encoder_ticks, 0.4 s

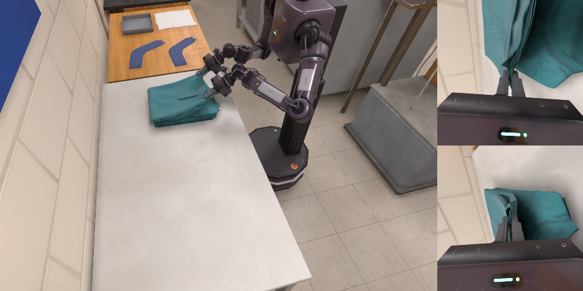R joints 3 6 -41 117 57 -58 69, 536 -82 124, 81 0 -58, -58 -1 -81, 6. L joints 30 47 -61 123 6 -71 -25, 536 118 124, 81 0 -59, -59 -1 -81, 6. Torso joints 768. Base. Camera 718 1158 987, -15 -63 -76, -97 23 -1
2088,2121,1583,3376,2702,1392,2832,6,2395,2580,1350,3442,2117,1235,1769,6,768,0,0,2048

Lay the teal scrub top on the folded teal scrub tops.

2029,2146,1580,3382,2652,1449,2894,6,2479,2619,1173,3439,2255,1262,1759,6,768,0,0,2048
